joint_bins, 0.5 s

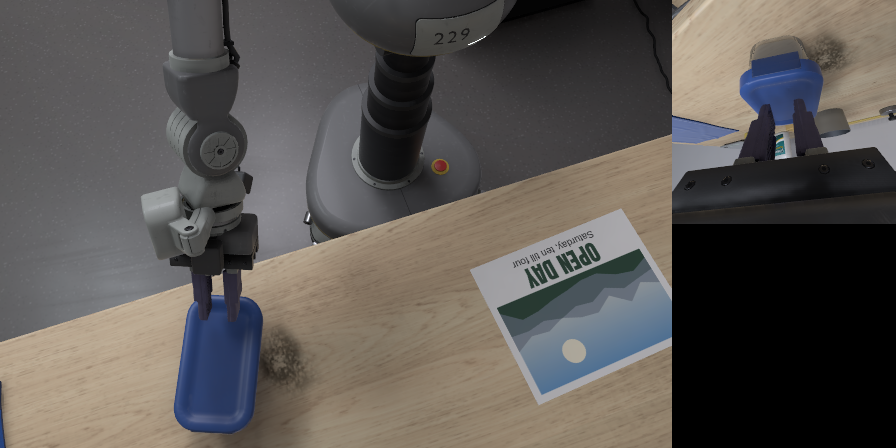R joints 74 57 30 97 15 -1 -57, 476 -459 104, 58 -23 -78, 37 93 0, 24. Torso joints 271. Camera 694 -381 853, -35 12 -93, 31 95 0

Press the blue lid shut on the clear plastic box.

105 147 113 89 130 142 136 0 128
